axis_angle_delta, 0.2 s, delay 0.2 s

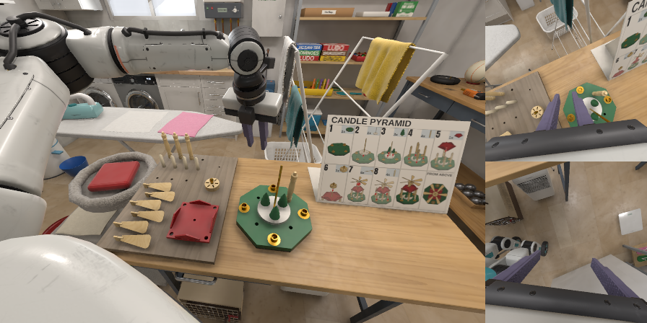R 222 -458 132, 0 0 -100, 1 -100 0, 128. L 544 238 223, 34 3 -94, 12 -99 1, 31. Base. Head 31 39. Camera 143 45 511, 66 40 -63, 52 -85 0

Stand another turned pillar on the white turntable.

right position: 0.0 0.0 0.0; rotation: -1.00 0.00 -0.07 0.1
left position: 0.4 11.9 -0.2; rotation: 0.82 0.26 0.51 0.4
base: 0.0 0.0 0.0
head: -0.1 0.0
